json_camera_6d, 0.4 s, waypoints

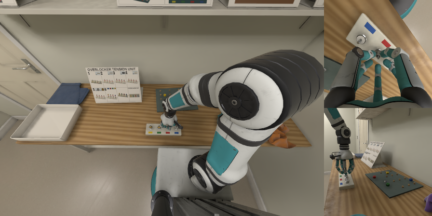R 44 122 769, 0 56 83, -98 -16 11, 28, tips 0 -22 146, 21 -7 146, 13 18 147, -13 18 146, -21 -7 147. Camera 782, 0 -57 -82
{"arm": {"position": [0.044, 0.122, 0.769], "rotation": [-0.196, 0.811, -0.552, -0.981, -0.162, 0.109], "gripper": 0.028, "thumb": [0.000, -0.022, 0.146], "index": [0.021, -0.007, 0.146], "middle": [0.013, 0.018, 0.147], "ring": [-0.013, 0.018, 0.146], "little": [-0.021, -0.007, 0.147]}}

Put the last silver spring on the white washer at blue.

{"arm": {"position": [0.110, -0.008, 0.835], "rotation": [-0.335, 0.778, -0.532, -0.942, -0.278, 0.187], "gripper": 0.029, "thumb": [0.000, -0.022, 0.146], "index": [0.021, -0.007, 0.146], "middle": [0.013, 0.017, 0.147], "ring": [-0.013, 0.018, 0.146], "little": [-0.021, -0.007, 0.147]}}
